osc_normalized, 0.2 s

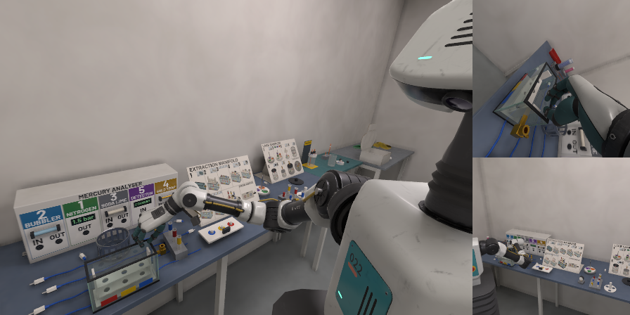R 521 -407 150, 37 -11 -92, 71 68 20, 11, tips 17 34 122, 24 60 126, 6 60 125, -10 43 56, -22 42 51. Base. Camera 247 202 685, -2 -95 -33, -100 0 7

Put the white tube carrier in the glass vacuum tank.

[-0.016, -0.225, 0.050, -0.014, 0.083, -0.126, 0.47, -0.014, -0.003, 0.007, -0.006, -0.004, 0.000, 0.000, 0.000, 0.000, 0.000, -0.002, 0.015, -0.004, -0.011, 0.024, 0.000, 0.000, 0.000]
